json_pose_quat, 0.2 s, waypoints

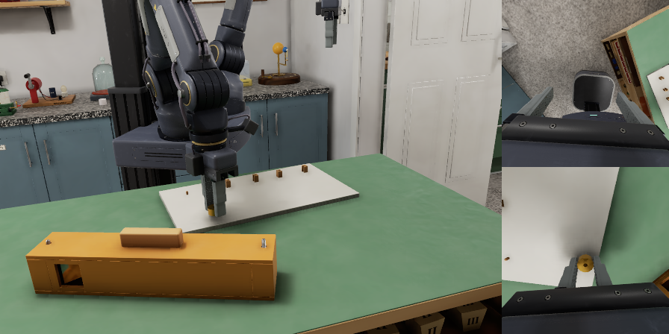R 276 -511 36, 0 0 -100, 78 -63 0, 26. L 428 124 292, 0 0 -100, 0 -100 0, 110. Base. Camera 560 -1198 379, -27 90 -34, 96 27 -5
{"right": {"position": [0.276, -0.511, 0.036], "rotation": [0.000, 0.902, 0.433, 0.001], "gripper": 0.026}, "left": {"position": [0.428, 0.124, 0.292], "rotation": [0.000, -1.000, 0.000, 0.001], "gripper": 0.110}, "base": [0.000, 0.000, 0.000]}

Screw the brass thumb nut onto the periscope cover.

{"right": {"position": [0.280, -0.516, 0.069], "rotation": [0.000, 0.866, 0.501, 0.000], "gripper": 0.014}, "left": {"rotation": [0.000, -1.000, 0.000, 0.000]}, "base": [0.000, 0.000, 0.001]}
